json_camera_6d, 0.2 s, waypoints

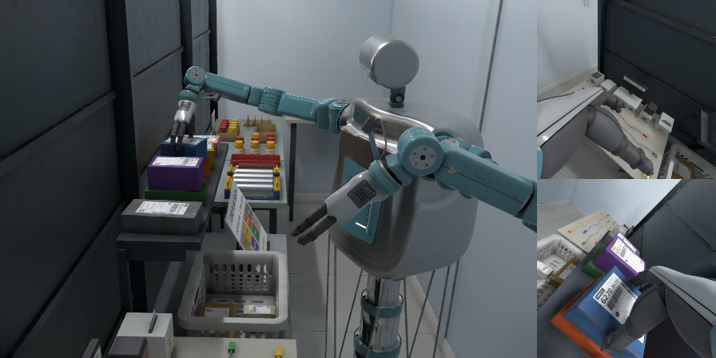R -281 -121 1712, -10 92 37, -25 34 -91, 96, tips 15 -10 122, 21 107 122, 4 107 124. L 92 67 956, -43 35 83, 63 -55 55, 96, tips 15 12 123, 21 -106 124, 4 -106 125. Base. Camera 1751, 2 -94 -35
{"right": {"position": [-0.281, -0.121, 1.712], "rotation": [0.964, 0.185, -0.192, -0.246, 0.338, -0.908], "gripper": 0.096, "thumb": [0.015, -0.010, 0.122], "index": [0.021, 0.107, 0.122], "middle": [0.004, 0.107, 0.124]}, "left": {"position": [0.092, 0.067, 0.956], "rotation": [-0.653, -0.757, -0.017, 0.625, -0.552, 0.552], "gripper": 0.096, "thumb": [0.015, 0.012, 0.123], "index": [0.021, -0.106, 0.124], "middle": [0.004, -0.106, 0.125]}, "base": [0.000, 0.000, 0.000]}

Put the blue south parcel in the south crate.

{"right": {"position": [-0.281, -0.121, 1.712], "rotation": [0.964, 0.184, -0.192, -0.246, 0.339, -0.908], "gripper": 0.086, "thumb": [0.016, -0.002, 0.124], "index": [0.021, 0.100, 0.125], "middle": [0.004, 0.105, 0.124]}, "left": {"position": [0.091, 0.068, 0.956], "rotation": [-0.653, -0.757, -0.017, 0.625, -0.552, 0.552], "gripper": 0.096, "thumb": [0.015, 0.012, 0.123], "index": [0.021, -0.106, 0.124], "middle": [0.004, -0.106, 0.125]}, "base": [0.000, 0.000, 0.000]}
